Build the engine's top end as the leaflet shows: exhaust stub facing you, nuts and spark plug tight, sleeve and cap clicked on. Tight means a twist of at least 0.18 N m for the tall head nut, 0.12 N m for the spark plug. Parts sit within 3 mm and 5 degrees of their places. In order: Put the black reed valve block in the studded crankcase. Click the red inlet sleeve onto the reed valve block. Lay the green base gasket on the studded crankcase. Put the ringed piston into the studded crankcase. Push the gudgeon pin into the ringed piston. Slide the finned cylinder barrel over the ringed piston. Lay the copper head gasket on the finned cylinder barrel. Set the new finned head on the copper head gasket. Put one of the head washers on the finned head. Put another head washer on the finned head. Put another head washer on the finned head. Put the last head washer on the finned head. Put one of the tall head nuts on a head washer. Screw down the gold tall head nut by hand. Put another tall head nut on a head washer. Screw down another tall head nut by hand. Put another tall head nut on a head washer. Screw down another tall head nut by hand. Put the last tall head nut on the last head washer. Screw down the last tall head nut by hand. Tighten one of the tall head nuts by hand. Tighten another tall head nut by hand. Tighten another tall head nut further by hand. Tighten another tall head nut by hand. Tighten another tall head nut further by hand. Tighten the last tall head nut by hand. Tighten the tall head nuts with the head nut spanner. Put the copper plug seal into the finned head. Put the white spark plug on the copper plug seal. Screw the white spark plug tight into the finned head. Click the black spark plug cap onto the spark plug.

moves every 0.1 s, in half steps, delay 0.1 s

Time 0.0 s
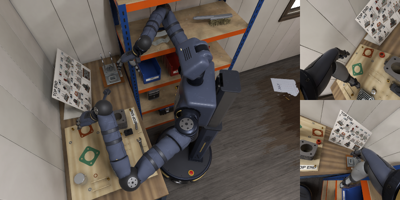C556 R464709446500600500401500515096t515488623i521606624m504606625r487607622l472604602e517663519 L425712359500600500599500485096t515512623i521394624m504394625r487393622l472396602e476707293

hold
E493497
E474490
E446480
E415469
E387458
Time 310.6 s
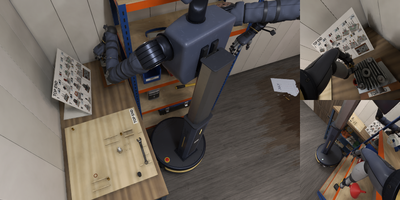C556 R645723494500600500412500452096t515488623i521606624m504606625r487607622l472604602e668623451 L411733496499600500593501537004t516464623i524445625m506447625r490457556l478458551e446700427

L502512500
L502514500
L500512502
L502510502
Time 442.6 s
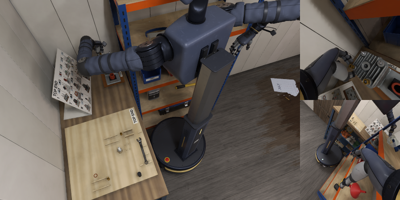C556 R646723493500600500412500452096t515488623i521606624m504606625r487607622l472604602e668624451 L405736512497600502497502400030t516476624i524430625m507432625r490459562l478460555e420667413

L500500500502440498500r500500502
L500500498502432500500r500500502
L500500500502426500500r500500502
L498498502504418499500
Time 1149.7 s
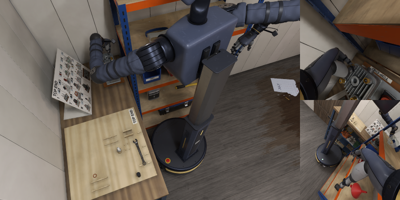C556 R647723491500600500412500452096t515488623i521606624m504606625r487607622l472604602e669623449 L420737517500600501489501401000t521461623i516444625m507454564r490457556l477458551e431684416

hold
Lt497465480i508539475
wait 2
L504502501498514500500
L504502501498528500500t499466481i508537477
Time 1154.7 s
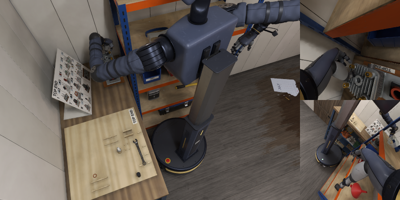C556 R647723491500600500412500452096t515488623i521606624m504606625r487607622l472604602e669623449 L421737517487599506459500409017t515476624i516431626m506456574r490460566l478461560e431684416

L503500497514516525500
L505502497514516524500
L503502495516516523500
L503502495516516523500
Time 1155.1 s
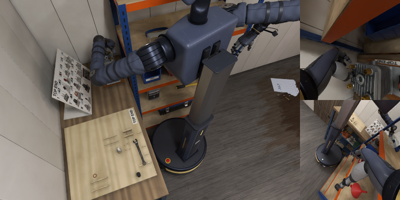C556 R647723491500600500412500452096t515488623i521606624m504606625r487607622l472604602e669623449 L421737517469593518448500415017t515476624i516431626m506456574r490460566l478461560e431685411

L503502495516514523500
L503502495518514523500
L503502495519516522500
L501502496519516522500
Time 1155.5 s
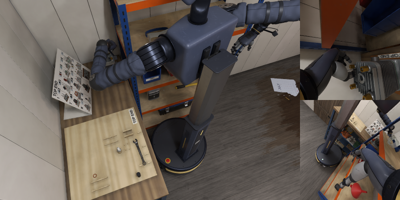C556 R647723491500600500412500452096t515488623i521606624m504606625r487607622l472604602e669623449 L421737516457584533439500421017t515476624i516431626m506456574r490460566l478461560e431687405

L501504496519516520500
L501504496519516520500
L501504496519514518500
L500502498513508511500
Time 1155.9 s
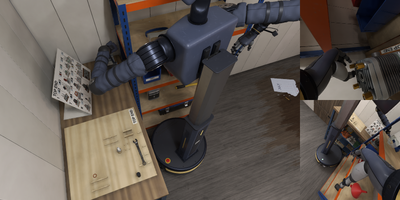C556 R647723491500600500412500452096t515488623i521606624m504606625r487607622l472604602e669623449 L421737516449570550429500429017t515476624i516431626m506456574r490460566l478461560e431687399

hold
hold
hold
hold
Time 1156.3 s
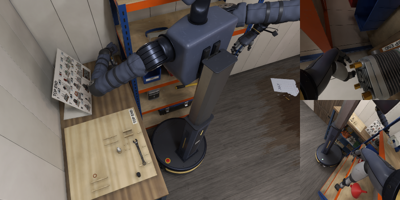C556 R647723491500600500412500452096t515488623i521606624m504606625r487607622l472604602e669623449 L421737516448564556427500432017t515476624i516431626m506456574r490460566l478461560e431687397

hold
L500500502500502500500
hold
L500502502500502500500
hold
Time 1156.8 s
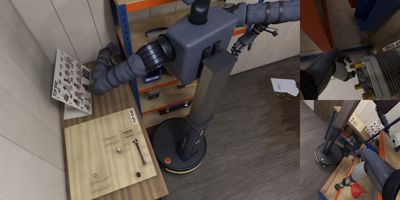C556 R647723491500600500412500452096t515488623i521606624m504606625r487607622l472604602e669623449 L421737517448564556426500432017t515476624i516431626m506456574r490460566l478461560e431687397

hold
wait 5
Lt500495500i499505500
hold
Li500506500
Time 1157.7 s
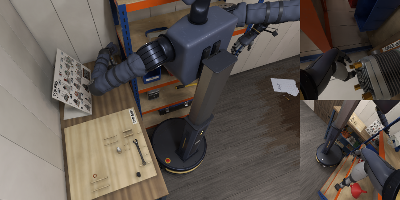C556 R647723491500600500412500452096t515488623i521606624m504606625r487607622l472604602e669623449 L421737517448564557426500433016t515475624i515432626m506456574r490460566l478461560e431687398

Lt500496500i501506500
Lt500496500i501506500
Lt500496500i501506500
Lt500496500i500506500
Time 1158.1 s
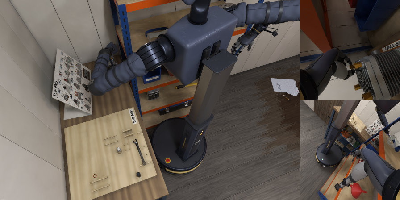C556 R647723491500600500412500452096t515488623i521606624m504606625r487607622l472604602e669623449 L421737517448564557426500433006t515469624i516439626m506456574r490460566l478461560e431687398

Lt500498500i500506500
Lt500497499i500505498
Lt501492497i502509496m500500497r500500498l500500498
Lt501490496i502510495r500500497l501500497
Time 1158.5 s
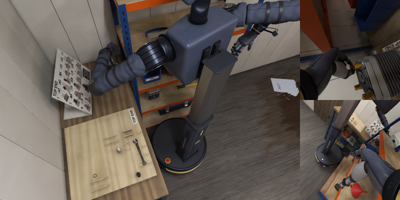C556 R647723491500600500412500452096t515488623i521606624m504606625r487607622l472604602e669623449 L421737517448564557426500433003t515468625i516443627m506456574r490460566l478461560e431687398

Lt501490497m500500497r500500497
Li502511497m500500497r500500497l501499497
Lm500500497r500500497
Lm500500497r500500497l500500498
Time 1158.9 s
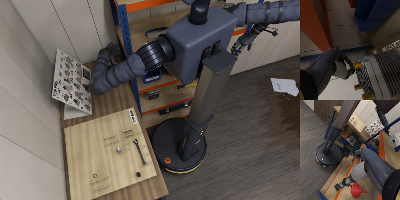C556 R647723491500600500412500452096t515488623i521606624m504606625r487607622l472604602e669623449 L421737517448564557426500433002t515466624i516443625m506456570r490460562l479461556e431687398

Li501511496m500500497r500500497l500500498
hold
L501500498500506500500t501481493i503519491m500500497r500499498l500499498
L500500498500514500500t503469486i506530483
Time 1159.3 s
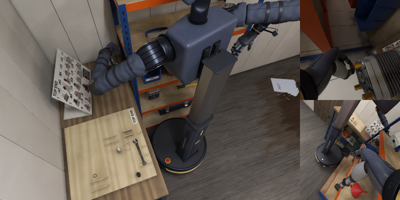C556 R647723491500600500412500452096t515488623i521606624m504606625r487607622l472604602e669623449 L421737517448564557426500433002t515467624i516444626m506456567r490460559l479460554e431687398

L497500497500520500500t505463481i508536478m500499498
L497500495500522500500t505463481m500499498r499499499l500499499
L499500496500518500500
L501498498500510500500t503464482r499499499e499500502
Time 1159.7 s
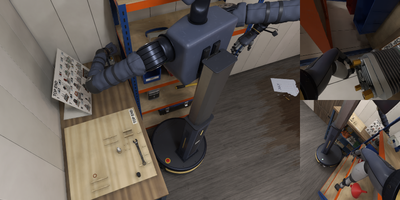C556 R647723491500600500412500452096t515488623i521606624m504606625r487607622l472604602e669623449 L421737517455564562419500441001t516465624i517444625m507455565r491459558l478459552e429683398

L501500498e499498502
Le498496500
hold
Lm499500499r500499499l501500499
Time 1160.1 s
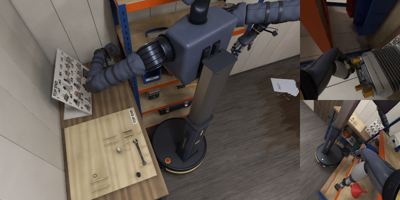C556 R647723491500600500412500452096t515488623i521606624m504606625r487607622l472604602e669623449 L421737517459564565416500446001t516465624i516444625m508454564r490458557l477458552e429683399

L500500498500506500500
L500500498500516500500
L499500496500522500500
L498500499500524500500i507535479
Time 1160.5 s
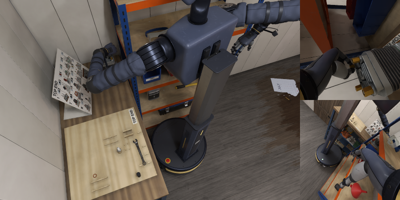C556 R647723491500600500412500452096t515488623i521606624m504606625r487607622l472604602e669623449 L421737517462564567413500451000t516463623i517446625m507454563r490458556l477458551e429684399

L498504500498518500500t503467483m499501499r499499500
Li507536478
hold
hold
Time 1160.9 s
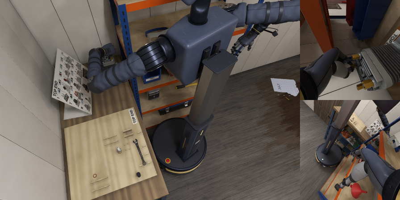C556 R647723491500600500412500452096t515488623i521606624m504606625r487607622l472604602e669623449 L421736516470564571408500461000t517459622i517444626m507454563r490457556l477458551e430685401

L500500502500500500500i507538477
Lt503468483i508539476
hold
Lt503469483i507534479
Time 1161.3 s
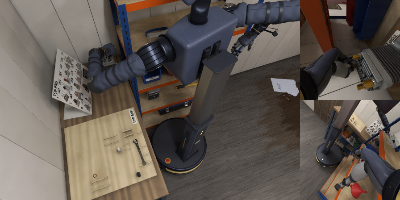C556 R647723491500600500412500452096t515488623i521606624m504606625r487607622l472604602e669623449 L422736515471564571408500462000t517459622i517448625m507455563r490457556l477458551e430685400

Lt504467482
Lt503467483i507532481
Lt502470484i507531481
Li507532481
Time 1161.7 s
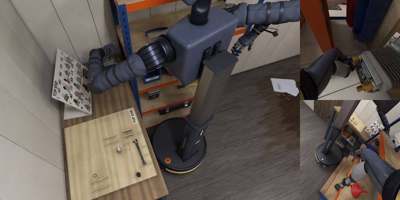C556 R648723491500600500412500452096t515488623i521606624m504606625r487607622l472604602e669623449 L422736514471564571408500462000t518459623i517449625m506455563r489457556l477458551e430685400

Lt501477489i505524487m500500502r500501501l501500501
Lt499496497i501504496m500503504r501504504l501501503
Lt497513501i498485500m500501509r500502508l502503506
Lt497517502i498481501m500501505r500501505l501502505
Lt496520503i498480502m500500503r500500503
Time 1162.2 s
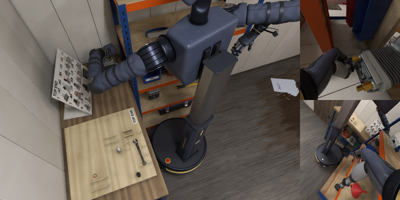C556 R648723491500600500412500452096t515488623i521606624m504606625r487607622l472604602e669623449 L422736515471564571408500462000t519462622i516442624m506457570r490460562l479461555e430685400

Li499491500m500500502r500500502l500500502
Lt499502500i500499500r500500502
L501498496t500498500i500502500m500500502r500500502l500500502
R500500498 Lm500500502r500500502
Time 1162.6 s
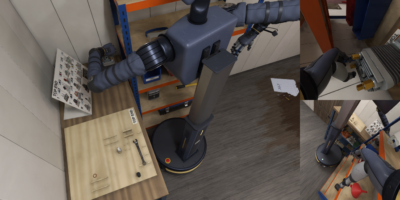C556 R647723492500600500412500453096t515488623i521606624m504606625r487607622l472604602e669623449 L421737517471564571408500462021t515479625i515429625m506457572r490460564l479461558e430685401

hold
Li500501500
hold
R502500500 L500500502
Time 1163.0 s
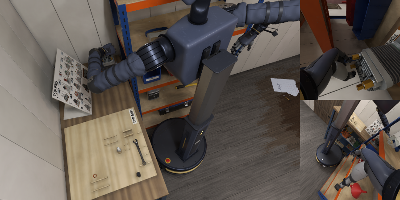C556 R647723491500600500412500453096t515488623i521606624m504606625r487607622l472604602e669623449 L421736516470564571408500462018t515476625i515430625m507457573r490460566l478461559e430685400

hold
hold
L502502501500494500500
L505506503500484500500
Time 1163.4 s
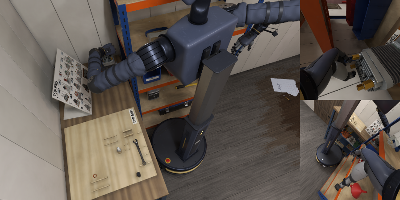C556 R647723491500600500412500452096t515488623i521606624m504606625r487607622l472604602e669623449 L421736516470564571408500461018t515476625i515430625m507457573r490460566l478461559e430685401

L505504503500478500500
L502500501500478500500
L502498501500484500500
hold
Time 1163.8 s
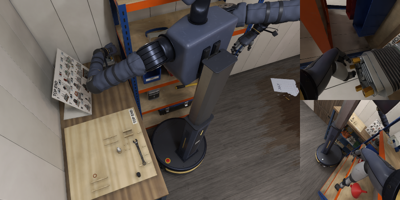C556 R647723491500600500412500452096t515488623i521606624m504606625r487607622l472604602e669623449 L421737517460564565415500448018t515476625i515430625m507457573r490460566l478461559e429684399

hold
hold
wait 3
L498500499
hold
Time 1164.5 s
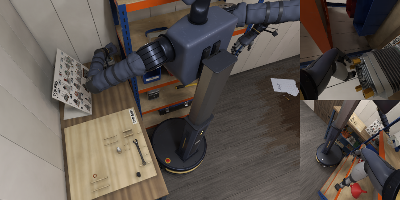C556 R647723491500600500412500452096t515488623i521606624m504606625r487607622l472604602e669623449 L422737517459564565415500447018t515476625i515430625m507457573r490460566l478461559e429683399

L498500499500498498500
hold
L500500500500500500500
hold
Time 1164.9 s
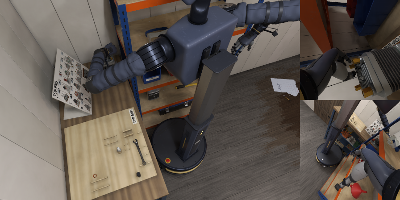C556 R647723491500600500412500452096t515488623i521606624m504606625r487607622l472604602e669623449 L421737516459564565416500446018t515476625i515430625m507457573r490460566l478461559e429683399

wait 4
Lt500494500i500505500
hold
Lt500494500i500506500
Lt500495500i500506500
Lt500495500i500506500
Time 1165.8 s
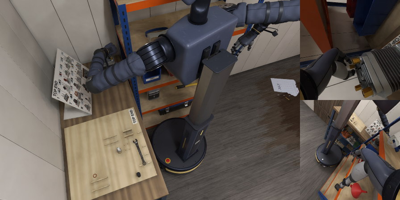C556 R647723491500600500412500452096t515488623i521606624m504606625r487607622l472604602e669623449 L421737516459564565416500446009t515471625i515435626m507457574r490460566l478461559e429683399

Lt500495500i501506500
Lt500494500i501506500m500500501
Lt500498499i500503499
Lt501494498i501506498m500499500r500500499
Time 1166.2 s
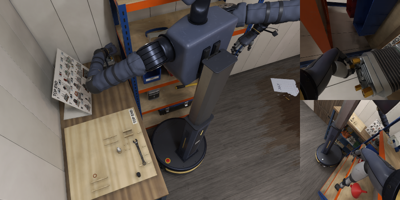C556 R647723491500600500412500452096t515488623i521606624m504606625r487607622l472604602e669623449 L421737516459564565416500446002t515466625i516441626m507457574r490460566l478461559e429683399

Lt501490496i502510496m500500497r500500497l501499498
Lt501488496i502511496
Lm500500497r500500497l501499497
Lm500500497r500500497
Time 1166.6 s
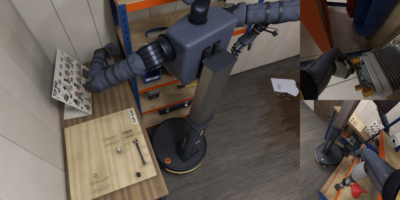C556 R647723491500600500412500452096t515488623i521606624m504606625r487607622l472604602e669623449 L421737516459564565416500446001t515466624i516442625m507457572r490460564l479460557e429683399

Lm500500497r500500497l500500498
Lm500500497r500500497l500500498
hold
Lm500500497r500499497l500499498
hold
Lm500500497r500499498l500499498
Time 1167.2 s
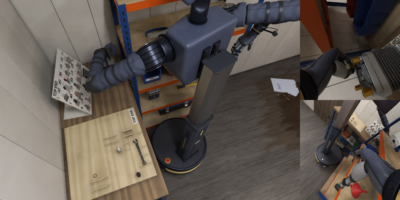C556 R647723491500600500412500452096t515488623i521606624m504606625r487607622l472604602e669623449 L421737516459564565416500446001t515465624i516442625m507456567r490459559l479459554e429683399

L500500498500506500500t502480493i503519492m500499498r500499499
L498500499500518500500t504469486i506530485
L498500499500526500500t504464482i507535480
L498500499500528500500m500500499r499499499
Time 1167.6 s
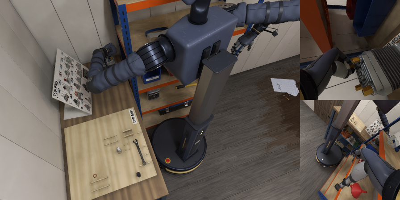C556 R647723491500600500412500452096t515488623i521606624m504606625r487607622l472604602e669623449 L421737516463564567413500451001t516464624i516442625m507455564r491458557l478458552e429684399

L500500498500522500500l500500499
hold
Li507534480
hold
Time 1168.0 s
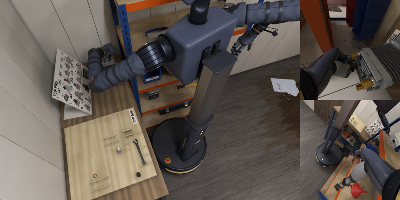C556 R647723491500600500412500452096t515488623i521606624m504606625r487607622l472604602e669623449 L421737516473564572407501464000t518461623i517445625m507455564r490457556l477458551e431686402

Lt502468483i507534480m499500498
Li507535479
L498502502
R498500502 Li507537478
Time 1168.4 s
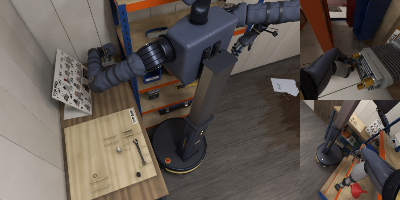C556 R647723491500600500412500452096t515488623i521606624m504606625r487607622l472604602e669623449 L421736516473564572407501464000t519459622i516442626m507454563r490457556l476459551e430686401

hold
hold
L498500500
hold
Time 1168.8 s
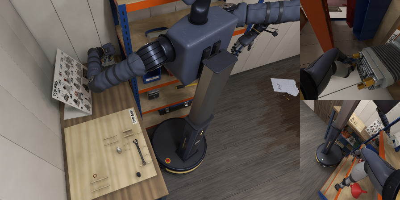C556 R647723491500600500412500452096t515488623i521606624m504606625r487607622l472604602e669623449 L421736516473564572406500465000t519459623i516442626m507455563r490457556l477458551e430686401

hold
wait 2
L500500500
hold
hold
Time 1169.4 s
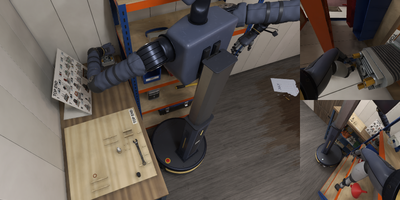C556 R647723491500600500412500452096t515488623i521606624m504606625r487607622l472604602e669623449 L421736516473564572407500464000t519460623i516441626m507455563r490457556l476459551e430685401

hold
Lt500479491i504525489
Lt500496499i501505499l501500500
Lt500501500i500499500l500500501
Lt500502500i500498500l500500501
Lt500502499i500498499l500500499
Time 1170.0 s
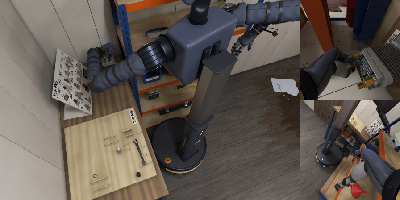C556 R647723491500600500412500452096t515488623i521606624m504606625r487607622l472604602e669623449 L420736516473564572407500464001t519463624i516438627m507455562r490457556l477459551e430685401

Lt499505500i499496499m500500502r500501501l500501501
Lt497513500i499491499r500502504l501500501
Li499493500m500501507r500501504l502502505
Lt498507501i500497500m500503506r501502504l501501503
